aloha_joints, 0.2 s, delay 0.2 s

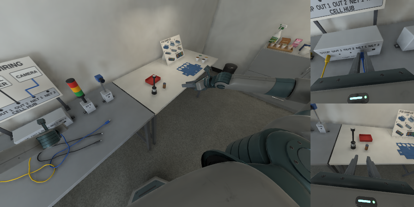R joints 100 95 -117 119 52 -24 -146, 582 -513 217, 80 17 -57, 21 -98 0, 34. L joints 64 52 -95 103 9 -67 -81, 729 396 61, 75 29 -59, 36 -93 0, 15. Torso joints 756. Base. Head -26 47. Camera 125 -37 680, 61 -30 -73, -44 -90 0
[1.120, 0.913, -1.651, 1.792, 0.164, -1.175, -1.408, 0.12, 1.741, 1.655, -2.037, 2.082, 0.908, -0.418, -2.540, 0.27, 0.756, 0.000, 0.000, 0.000, -0.460, 0.820]

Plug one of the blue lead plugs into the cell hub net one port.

[1.129, 0.896, -1.646, 1.728, 0.179, -1.132, -1.427, 0.00, 1.741, 1.650, -2.038, 2.078, 0.907, -0.418, -2.536, 0.27, 0.756, 0.000, 0.000, 0.000, -0.460, 0.820]
